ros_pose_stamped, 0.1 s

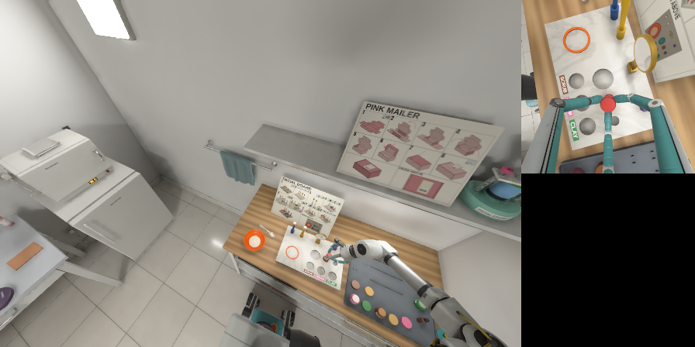R 493 -232 93, 7 31 -95, 67 -72 -19, 24, tips 0 -18 199, 16 10 199, -17 10 199. Base. Camera 54 18 1165, 62 25 -74, 36 -93 -1
pose: {position: {x: 0.4930, y: -0.2320, z: 0.0927}, orientation: {x: -0.923, y: -0.349, z: -0.091, w: 0.136}}
gripper: {position: 0.0243}
thumb: {thumb_x: 0.0000, thumb_y: -0.0177, thumb_z: 0.1990}
index: {index_x: 0.0156, index_y: 0.0095, index_z: 0.1989}
middle: {middle_x: -0.0169, middle_y: 0.0100, middle_z: 0.1987}
base: {forward: 0.0000, left: 0.0000, turn_left: 0.000}

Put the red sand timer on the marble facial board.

pose: {position: {x: 0.4933, y: -0.2324, z: 0.0875}, orientation: {x: -0.923, y: -0.349, z: -0.093, w: 0.136}}
gripper: {position: 0.0096}
thumb: {thumb_x: 0.0000, thumb_y: -0.0060, thumb_z: 0.1956}
index: {index_x: -0.0019, index_y: -0.0013, index_z: 0.1921}
middle: {middle_x: -0.0001, middle_y: 0.0002, middle_z: 0.1924}
base: {forward: -0.0001, left: 0.0001, turn_left: 0.000}
